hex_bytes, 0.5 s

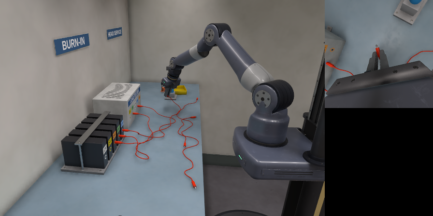R 31 468 1418, -24 92 31, 79 0 61, 9. Camera 557, 0 37 93, 100 -1 0

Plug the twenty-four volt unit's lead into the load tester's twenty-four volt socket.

82B5257F29AC8163DEFFF
